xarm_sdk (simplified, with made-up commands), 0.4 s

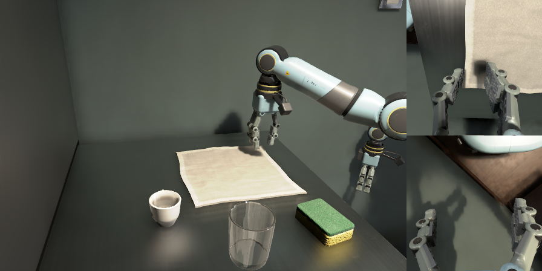R 289 -177 661, 0 0 -100, 0 100 0, 104. L 559 286 953, 1 0 -100, 69 72 1, 36. Camera 286 1052 1322, 48 -78 -40, -85 -53 2
right.set_servo_cartesian([288.6, -176.9, 660.9, -180.0, 0.0, 180.0])
right.set_gripper_position(850)
left.set_servo_cartesian([559.4, 285.8, 952.6, 179.3, 0.5, 136.3])
left.set_gripper_position(294)

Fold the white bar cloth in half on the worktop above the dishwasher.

right.set_servo_cartesian([288.2, -176.5, 658.3, -180.0, 0.0, 180.0])
left.set_servo_cartesian([559.3, 285.8, 950.3, 179.4, 0.5, 136.3])
